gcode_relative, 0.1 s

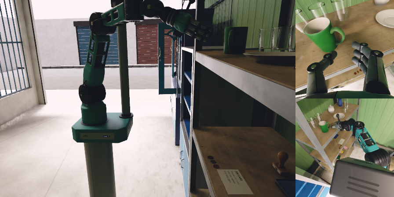R 346 560 474, 25 87 -43, 95 -31 -9, 33, tips 0 -24 122, 19 21 123, 0 24 123, -19 22 123. Camera 1144 401 458, -96 -7 -27, -7 100 -2

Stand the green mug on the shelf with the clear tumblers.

G91 G1 X-3.6 Y-14.0 Z3.5 A0.0 B0.0 C0.0 S41.5
